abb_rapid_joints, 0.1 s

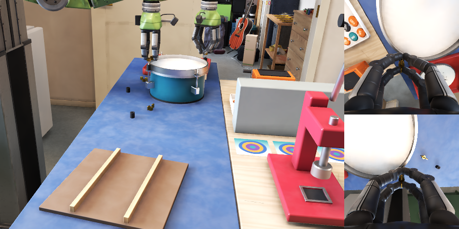R joints -17 -25 87 45 129 135 -122, 465 -80 159, 1 0 -100, -1 -100 0, 0, tips 18 -3 145, 18 6 146, -18 6 145, -18 -7 145. L joints -14 50 2 53 132 131 120, 654 61 160, 0 0 -100, -90 43 0, 0, tips 18 8 146, 18 -5 146, -18 -9 147, -18 7 147. Torso joints 832. Base. Camera 625 -1258 459, -6 92 -40, 100 8 4
T_ROB_R: MoveAbsJ [-17.4,-24.7,86.9,44.5,129.4,134.9,-122.2], vmax, fine, tool0;
T_ROB_R: g_MoveTo 0.0;
T_ROB_R: Set_thumb [18.3,-3.1,145.2];
T_ROB_R: Set_index [18.4,5.7,145.8];
T_ROB_R: Set_middle [-18.4,5.5,145.2];
T_ROB_R: Set_ring [-18.4,-7.4,145.3];
T_ROB_L: MoveAbsJ [-13.5,49.8,1.6,52.8,131.8,131.4,120.2], vmax, fine, tool0;
T_ROB_L: g_MoveTo 0.0;
T_ROB_L: Set_thumb [18.3,8.4,146.3];
T_ROB_L: Set_index [18.4,-4.6,146.1];
T_ROB_L: Set_middle [-18.4,-8.7,146.8];
T_ROB_L: Set_ring [-18.4,7.4,146.8];
Set_torso [831.5];
Set_base [0.0,0.0,0.0];

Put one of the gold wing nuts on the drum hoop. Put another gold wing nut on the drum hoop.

T_ROB_R: MoveAbsJ [-17.4,-24.3,86.4,44.4,129.6,134.6,-121.9], vmax, fine, tool0;
T_ROB_R: Set_thumb [18.3,27.0,122.7];
T_ROB_R: Set_index [18.4,-36.1,111.2];
T_ROB_R: Set_middle [-18.4,-37.1,110.0];
T_ROB_R: Set_ring [-18.4,35.0,111.2];
T_ROB_L: MoveAbsJ [-13.5,49.5,1.5,53.1,132.1,131.0,120.5], vmax, fine, tool0;
T_ROB_L: Set_thumb [18.3,5.8,145.1];
T_ROB_L: Set_index [18.4,-0.7,144.9];
T_ROB_L: Set_middle [-18.4,-2.2,144.2];
T_ROB_L: Set_ring [-18.4,0.9,144.0];
